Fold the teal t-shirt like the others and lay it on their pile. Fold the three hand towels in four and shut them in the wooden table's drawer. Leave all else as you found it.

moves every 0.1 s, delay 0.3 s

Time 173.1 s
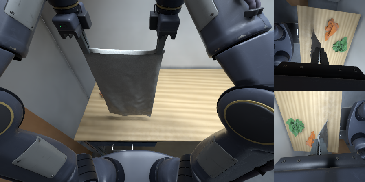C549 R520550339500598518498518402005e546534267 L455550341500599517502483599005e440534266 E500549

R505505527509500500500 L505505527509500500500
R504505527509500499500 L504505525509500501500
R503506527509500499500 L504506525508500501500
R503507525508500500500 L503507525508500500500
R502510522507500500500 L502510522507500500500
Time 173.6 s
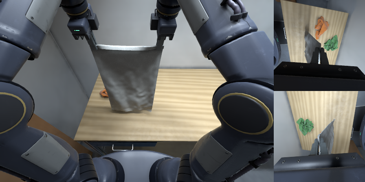C549 R523553354500595531498531405005e546534270 L458553355500595531501469595005e442534269 E500549

R501512519506500500500 L501512518506500500500
R500515512 L500515512504500500500
R500517504e500500496 L500518504
R500519495500500500500 L500519495500500500500
R500520488498500500500 L500519487498500500500
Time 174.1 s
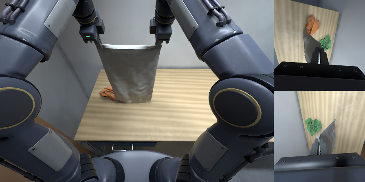C549 R524559366501591542498542409005e546535272 L459559367500591542502458591005e444534271 E500549

R501520483497500500500 L500520482497500500500
R501519480496500500500 L500520480496500500500
R500519478496500500500 L500519479495500500500
R500519479496501500500 L500518479495500500500
R501518479495500500500 L500518479496500500500
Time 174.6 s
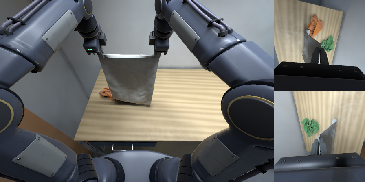C549 R524569363501592540498540408005e549534268 L459569364500592540502460592005e439534267 E500549

R500518478495500500500 L500518478496500500500
R500518478496500500500 L500518478496500500500
R500519478496500500500 L500518478495500500500
R501519479495500500500 L500518478495500500500
R500519479495500500500 L500519478495500501500
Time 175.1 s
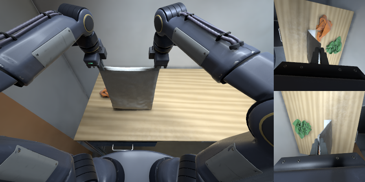C549 R524579352501595532498532405004e555533262 L459579353500595532502468595005e433534261 E500549

R500518479495500500500 L500518479495500500500
R500518478495500500500 L500518479495500500500
R500518478496500500500 L500518479496500500500
R500518478496500500500 L500519478496500500500
R501518479495500500500 L500518479496500500500
